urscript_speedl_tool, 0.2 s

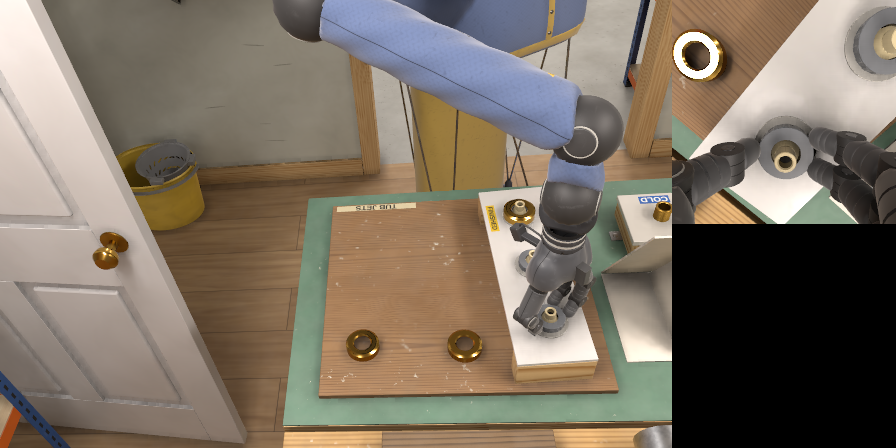R 235 901 639, 0 100 0, 79 0 61, 42, tips 0 -32 177, 15 31 178, -15 32 178. Base. Camera 1880, -9 71 70, 99 13 0

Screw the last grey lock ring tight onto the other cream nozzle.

speedl(in_tool([0.003, 0.004, 0.000, -0.01, 0.00, 1.79]), a=5)
rq_move(210)
set_thumb([0.000, 0.000, 0.000])
set_index([0.000, 0.000, 0.000])
set_middle([0.000, 0.000, 0.000])
set_base([0.000, 0.000, 0.00])
